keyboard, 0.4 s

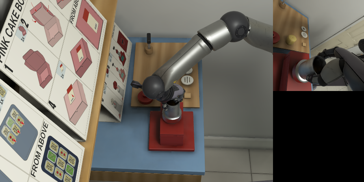R 64 1186 957, 0 100 1, 70 0 71, 44, tips 12 12 104, 20 68 106, 5 69 105, -9 36 46. Base. Camera 1352, -3 76 65, 100 4 0

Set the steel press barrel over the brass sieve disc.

> f1 w1 e38 x15 middle 0 -1 0
